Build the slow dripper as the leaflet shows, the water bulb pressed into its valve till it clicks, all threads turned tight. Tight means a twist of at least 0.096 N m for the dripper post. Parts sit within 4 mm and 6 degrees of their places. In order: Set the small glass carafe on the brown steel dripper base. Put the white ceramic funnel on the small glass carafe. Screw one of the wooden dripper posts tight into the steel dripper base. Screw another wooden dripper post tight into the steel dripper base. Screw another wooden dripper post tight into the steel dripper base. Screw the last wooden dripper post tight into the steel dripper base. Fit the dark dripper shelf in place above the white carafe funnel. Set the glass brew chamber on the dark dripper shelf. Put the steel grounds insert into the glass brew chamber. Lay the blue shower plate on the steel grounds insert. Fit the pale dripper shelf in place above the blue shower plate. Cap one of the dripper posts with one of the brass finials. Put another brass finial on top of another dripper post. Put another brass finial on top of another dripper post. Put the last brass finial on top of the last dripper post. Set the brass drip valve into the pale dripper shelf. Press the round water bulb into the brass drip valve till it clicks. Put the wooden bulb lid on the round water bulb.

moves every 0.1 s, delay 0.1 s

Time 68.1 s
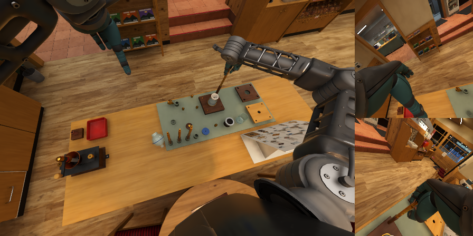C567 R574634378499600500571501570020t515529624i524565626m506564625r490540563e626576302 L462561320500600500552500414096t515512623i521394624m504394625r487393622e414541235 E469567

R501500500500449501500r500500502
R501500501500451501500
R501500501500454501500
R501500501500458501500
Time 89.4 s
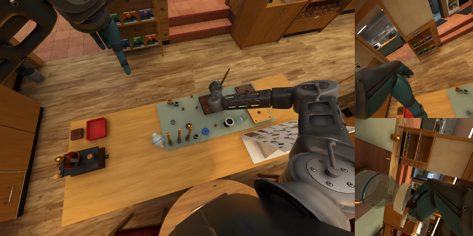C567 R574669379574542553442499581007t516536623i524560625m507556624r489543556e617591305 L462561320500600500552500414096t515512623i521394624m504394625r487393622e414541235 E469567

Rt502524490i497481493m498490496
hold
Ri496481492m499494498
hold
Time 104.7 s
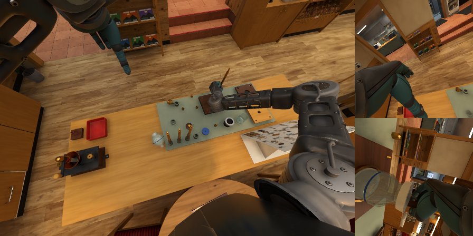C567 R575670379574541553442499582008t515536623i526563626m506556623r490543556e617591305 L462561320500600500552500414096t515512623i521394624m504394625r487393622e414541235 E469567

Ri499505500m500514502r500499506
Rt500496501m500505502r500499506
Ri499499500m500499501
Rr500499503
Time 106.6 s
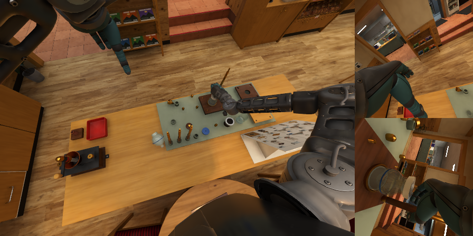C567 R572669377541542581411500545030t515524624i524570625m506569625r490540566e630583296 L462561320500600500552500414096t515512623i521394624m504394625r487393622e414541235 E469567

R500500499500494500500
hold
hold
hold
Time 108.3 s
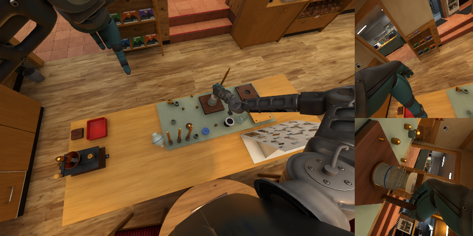C567 R573669378532541585407500536014t515531624i524561626m506560626r490540566e632582294 L462561320500600500552500414096t515512623i521394624m504394625r487393622e414541235 E469567

R499500500500506500500t503528488i497486495m499487493r500500497
R498500500500510500500i498485494m499486493r500500497
R498500501500513500500r500500497
R498500501500513500500r500500497
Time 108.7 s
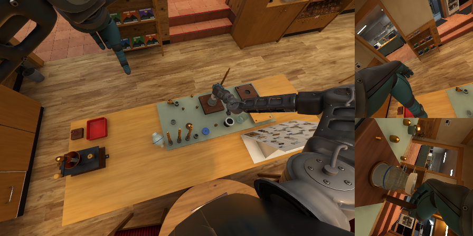C567 R573669378539542582410500543011t514533624i523560625m506559625r490540562e631583295 L462561320500600500552500414096t515512623i521394624m504394625r487393622e414541235 E469567

R498500501500513500500
R498500500500514500500t504529488i497487496m500488494r500501497
R499500500500514499500
R499500501500513499500e486505512
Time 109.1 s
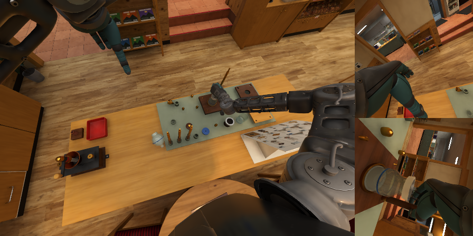C567 R573669378553542573419499559011t514533624i524559625m505559625r490541559e626586299 L462561320500600500552500414096t515512623i521394624m504394625r487393622e414541235 E469567

R499500501501513500500t505529487i498487495r500501499
R498500500501514500500
R498500500500514500500
R498500500499513499500t505528488i497486495r500501499
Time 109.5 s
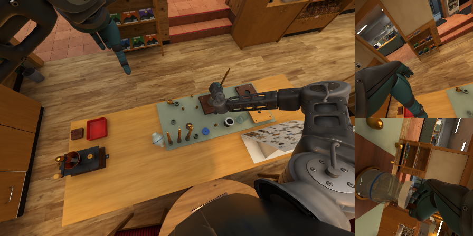C567 R573669378567542562432499574011t514533624i524560625m506559625r490542557e621589304 L462561320500600500552500414096t515512623i521394624m504394625r487393622e414541235 E469567

R498500499500508499500
hold
R498500498
hold
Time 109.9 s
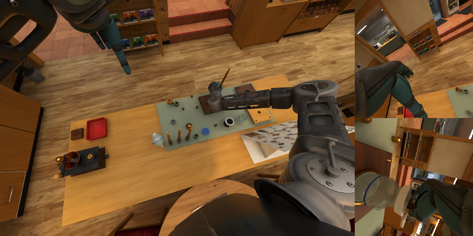C567 R573669378574541553442500581010t514534624i524560625m506559625r490543556e617591306 L462561320500600500552500414096t515512623i521394624m504394625r487393622e414541235 E469567

Ri497484494
hold
hold
R500500499
hold
hold
hold
R500500500
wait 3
R500500499t503520493i497488496m500492497
Rt501506498i499497499m500498499
Rt500499500i500501500m500501500
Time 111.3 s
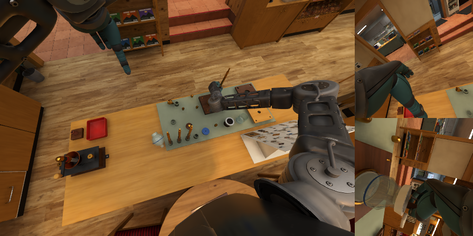C567 R574669379574541554441500581010t515534624i524561626m506558625r490543556e617591306 L462561320500600500552500414096t515512623i521394624m504394625r487393622e414541235 E469567

Rt500497500i501503500m500503500
Rt500495500i500505500m500505500
Rt500490500i500509500m500510500r500498505
Rt500493500i499506500m500508500r500499505
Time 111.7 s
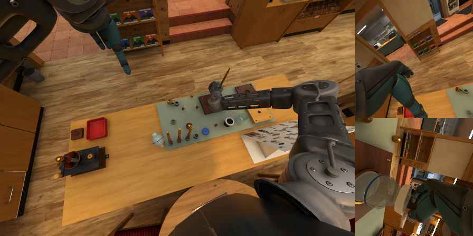C567 R574669378574541553441500581019t515530624i525565626m506563625r490543556e617591306 L462561320500600500552500414096t515512623i521394624m504394625r487393622e414541235 E469567

Rr500499506
Ri499499499r500499505
Rr500499505
hold
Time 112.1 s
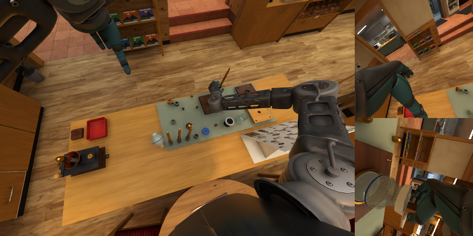C567 R574669378574541553441500581030t514524624i524569625m506570625r490541564e617591306 L462561320500600500552500414096t515512623i521394624m504394625r487393622e414541235 E469567

hold
hold
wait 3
R499500499500495500500
R499500498500490500500
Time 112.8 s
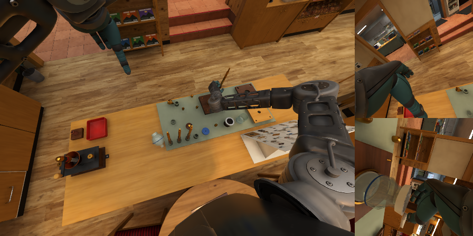C567 R574669378573541554441500581030t514524624i523569625m506570625r490540566e617591306 L462561320500600500552500414096t515512623i521394624m504394625r487393622e414541235 E469567

R501501497500486500500
R501501497500483500500
R502500497500481500500
R503500498499481501500
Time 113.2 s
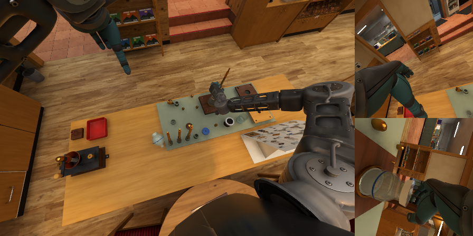C567 R573669378560541569425500566030t514524624i523569625m506570625r490540566e623588302 L462561320500600500552500414096t515512623i521394624m504394625r487393622e414541235 E469567

R503500499499481501500
R503500498500481500500
R503500498500484500500
R502501499500489500500
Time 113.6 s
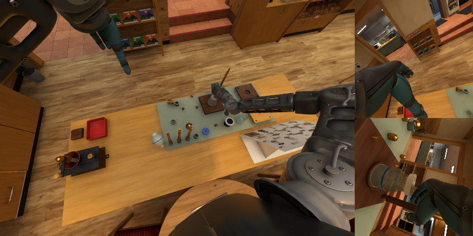C567 R574669377539541582410500543030t514524624i523569625m506570625r490540566e630583296 L462561320500600500552500414096t515512623i521394624m504394625r487393622e414541235 E469567

R501500500500494500500
R500500500
hold
hold
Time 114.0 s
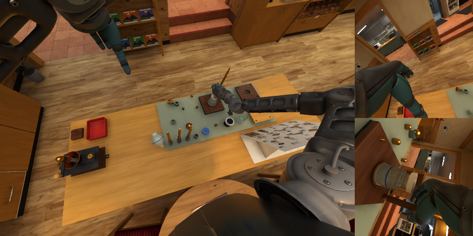C567 R574669377533541585407500536030t514524624i523569625m506570625r490540566e632582294 L462561320500600500552500414096t515512623i521394624m504394625r487393622e414541235 E469567

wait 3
Rt501504500i500497500m500495500
hold
Rm500495500
Rt500503500i500497500m500495500
Rt500503500m500495500
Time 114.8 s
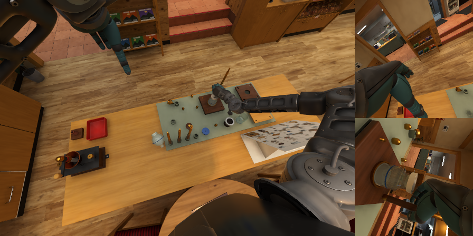C567 R574669377533541585407500536023t515527624i523566625m506565625r490540566e632582294 L462561320500600500552500414096t515512623i521394624m504394625r487393622e414541235 E469567

Ri500497500m500495500
Rt500503501i500497501m501500500
Rt500503501i500497501
Rt500504500i500496500
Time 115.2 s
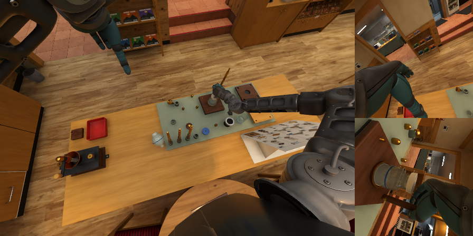C567 R573669378533541585407500536017t515530624i523563625m506561626r490540566e632582294 L462561320500600500552500414096t515512623i521394624m504394625r487393622e414541235 E469567

Ri500499500
Rt501512496i499494498m499494498r500500499
Rt502522492i498488496m499489496r500500497
Rt503529487i498484493m499485493
Rt503528488r500500497
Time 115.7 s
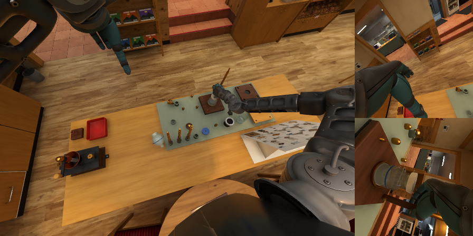C567 R574669378533541585407500536012t515534624i524561626m506561625r490541565e632582294 L462561320500600500552500414096t515512623i521394624m504394625r487393622e414541235 E469567

Rt503528488i497484494r500500497
hold
R499500500500503500500r500500497
R498500501500508500500
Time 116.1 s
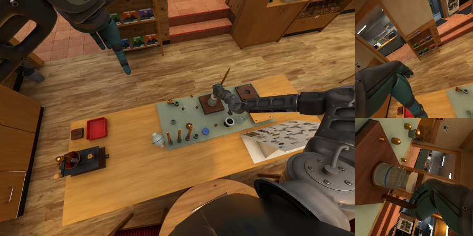C567 R574669378533541585407500536011t515534624i524561625m507560625r490541561e632582294 L462561320500600500552500414096t515512623i521394624m504394625r487393622e414541235 E469567

R498500501500512500500r500501497
R498499501500513500500
R498499501500513500500
R498500501500513500500t504529487m499487494r500501499
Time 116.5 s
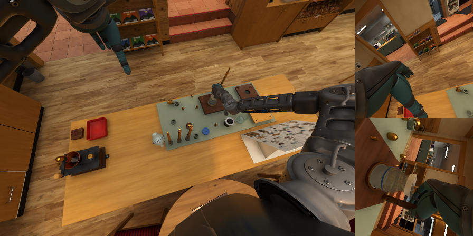C567 R573669378545542579413500549011t515534624i523560625m507560625r490541557e629584297 L462561320500600500552500414096t515512623i521394624m504394625r487393622e414541235 E469567

R498500501500514499500
R498500501500514499500
R499500501500513500500e485506512
R499499501501513500500
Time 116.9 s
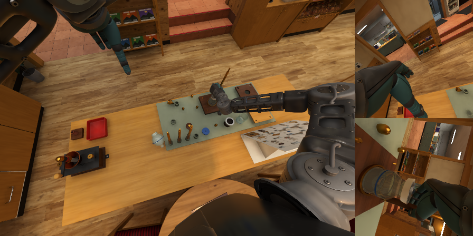C567 R573669378559542569424500565011t514533624i523559625m507560624r490542557e624587301 L462561320500600500552500414096t515512623i521394624m504394625r487393622e414541235 E469567

R499499501501514499500
R498500501500514499500
R499500501500511500500
hold
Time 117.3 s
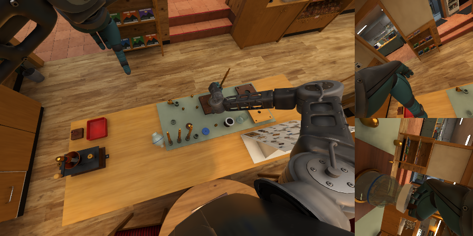C567 R573670378571541557438500578011t514533624i523560625m507559624r490542557e618590305 L462561320500600500552500414096t515512623i521394624m504394625r487393622e414541235 E469567

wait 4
Rt503516495i499493498m499494498
Rt500499500i500499500m500499500
Rt500498500i500502500m500502500
Rt500496500i500504500m500504500
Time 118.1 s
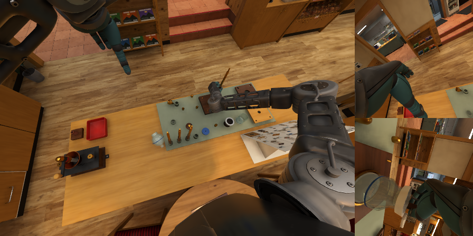C567 R573670378574541553442499581013t514533625i523561625m507560625r490542557e617591306 L462561320500600500552500414096t515512623i521394624m504394625r487393622e414541235 E469567

R499500499t500491500i500509500m500509500r500499502
R499500499i500509500m500509500r500499505
Rt501496500i500504500m499505500r500498506
Rr500499506
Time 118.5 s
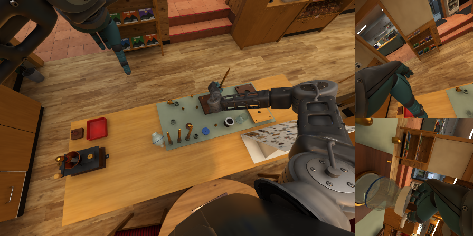C567 R573669378574541553442500581029t514524625i523569626m507568625r490541559e617591306 L462561320500600500552500414096t515512623i521394624m504394625r487393622e414541235 E469567

Rr500499504
Rr500500503
hold
hold
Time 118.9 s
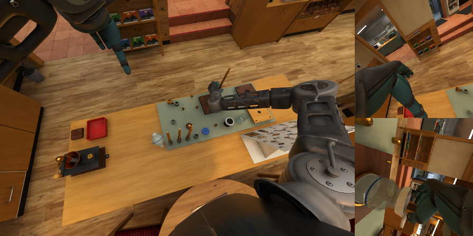C567 R573670378574541553441500581030t515524625i523569625m506570625r490540566e617591306 L462561320500600500552500414096t515512623i521394624m504394625r487393622e414541235 E469567

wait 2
R501500500500495500500
R501500499500490500500
R503500498500486500500
R502500498500483500500
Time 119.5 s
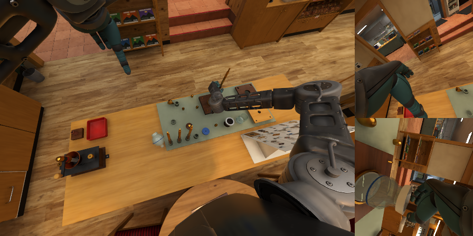C567 R573669378570541558436499577030t515524625i523569625m506570625r490540566e619590304 L462561320500600500552500414096t515512623i521394624m504394625r487393622e414541235 E469567

R503500498500481500500
R503500498500481500500
R503500498500481500500
R502500498499481500500
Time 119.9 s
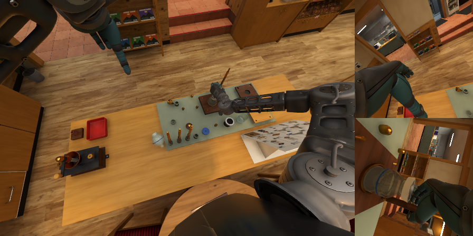C567 R573669378552541575418500558030t515524625i523569625m506570625r490540566e627585299 L462561320500600500552500414096t515512623i521394624m504394625r487393622e414541235 E469567

R502501498499484500500
R503501499500489500500
R501500500500494500500
hold
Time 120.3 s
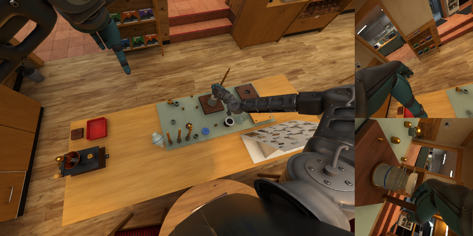C567 R574669377534541584407500538030t515524625i523569625m506570625r490540566e631582295 L462561320500600500552500414096t515512623i521394624m504394625r487393622e414541235 E469567

hold
hold
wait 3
Rt500506500i500495500m500496500
hold
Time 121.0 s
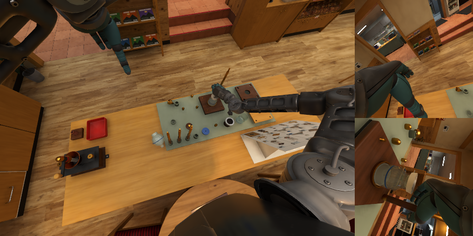C567 R574669377533541585407500536030t515524625i523569625m506569625r490540566e632582294 L462561320500600500552500414096t515512623i521394624m504394625r487393622e414541235 E469567

Rt500506500i500495500m500496500
Rt500505500i500495500m500496500
Rt500504500i500495500m500496500
Rt500505500i500494500m500496500
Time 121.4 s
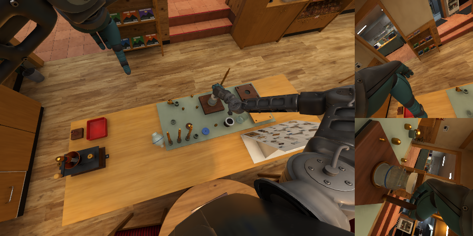C567 R574669377533541585407500536017t515531625i523562626m506564625r490540566e632582294 L462561320500600500552500414096t515512623i521394624m504394625r487393622e414541235 E469567

Rt500500499i500499499m500496500
Ri500500499m500495500
Rt500508498i500495499m500498499
Rt502520494i499489497m500494497r500500498
Rt503529489i498484495m499490494r500500497
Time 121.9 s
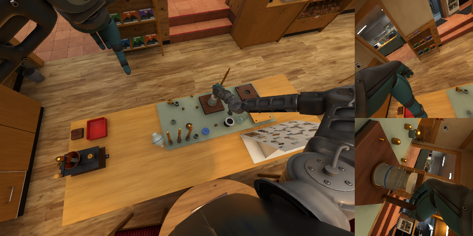C567 R573669378533541585407500536014t515531624i524561625m506560626r490540566e632582294 L462561320500600500552500414096t515512623i521394624m504394625r487393622e414541235 E469567

Rt503531487i497483494m499487494r500500497
Rr500500497
Rm500488494r500500497
R500500501500503500500i496483493r500500497
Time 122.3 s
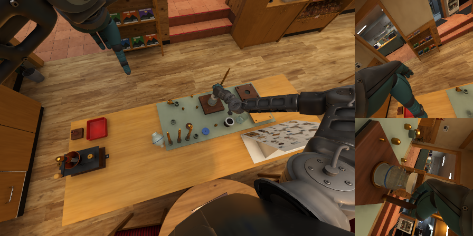C567 R573669377533542585407500536011t515533624i525560626m506560625r490540562e632582294 L462561320500600500552500414096t515512623i521394624m504394625r487393622e414541235 E469567

R499500501500508500500r500500497
R498500501500512500500
R498500501500513500500t504530487r500501498
R499500501501513500500
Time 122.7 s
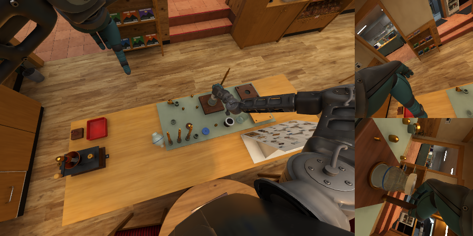C567 R573669378541542581411500545011t515533624i524559626m507560625r490540559e630583296 L462561320500600500552500414096t515512623i521394624m504394625r487393622e414541236 E469567

R499500501501513500500
R499500501500514499500t505531487i497485495r500501499
R499500501500514499500
R499500502500514499500
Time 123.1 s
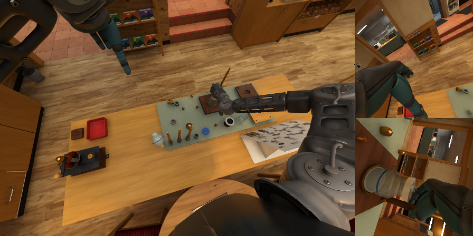C567 R573669378555542572421499561011t514533625i523559625m507560624r490542557e626586300 L462561320500600500552500414096t515512623i521394624m504394625r487393622e414541235 E469567

R500500502500514500500t506532486i498485494r499501499e485505512
R500499502500513500500
R500499502500513500500
R500500501500511499500
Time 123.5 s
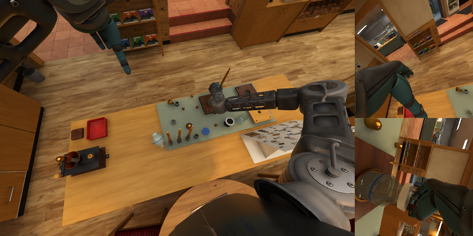C567 R573669378568542560434499575011t514533625i524559626m507559624r489543556e620589304 L462561320500600500552500414096t515512623i521394624m504394625r487393622e414541235 E469567

R500500500500506499500
hold
hold
hold
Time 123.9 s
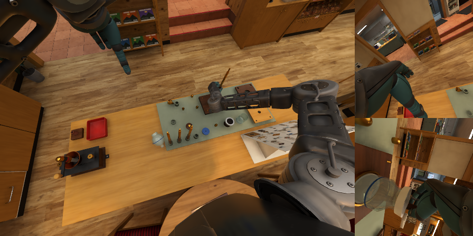C567 R573669378574542553441500581012t514532625i524559626m507560624r489543556e617591306 L462561320500600500552500414096t515512623i521394624m504394625r487393622e414541235 E469567

hold
Rt503517495i498492498m499494498
Rt500499500i500499500m500499500
Rt500498500i500502500m500502500
Rt500496500i500504500m500504500
Rt500491499i500510499m500510499r500499502
Rt500493499i499510499m500511500r501498506
Ri500505500m500505501r501497507
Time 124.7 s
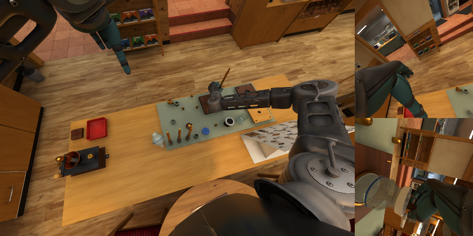C567 R573669378574541553442500581022t514527625i524565626m507565624r489543556e617591306 L462561320500600500552500414096t515512623i521394624m504394625r487393622e414541235 E469567

Rt501500500m500500501r500499506
Rr500500504
Ri500499500r500500503
hold
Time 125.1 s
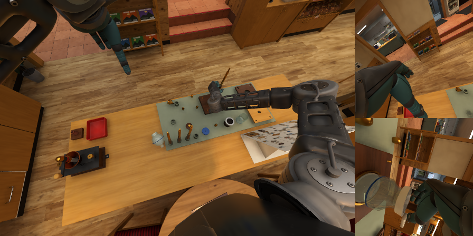C567 R573669378574541553442500581031t515524624i524570626m507570625r490540564e617591306 L462561320500600500552500414096t515512623i521394624m504394625r487393622e414541235 E469567

Rm499500500
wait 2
R490494493
R480487484499499500500
R475476476494493501500
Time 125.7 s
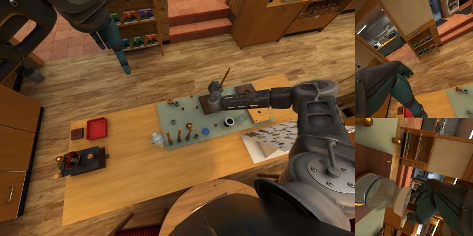C567 R572669377574541553441500581030t515524624i524570626m506570625r490540566e617591306 L462561320500600500552500414096t515512623i521394624m504394625r487393622e414541235 E469567

R477466472488486501500
R481459470484482501500
R482457468482480501500
R482456468481478502500
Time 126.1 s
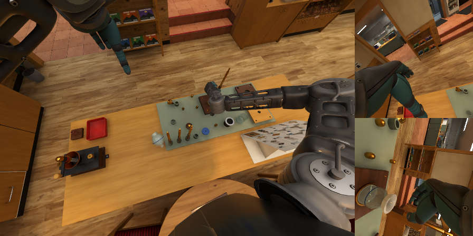C567 R561656366563551558428510569030t515524624i524570626m506570625r490540566e625583301 L462561320500600500552500414096t515512623i521394624m504394625r487393622e414541235 E469567

R482455468481478502500
R482456468481478502500
R480459468481478502500
R479464467481477502500
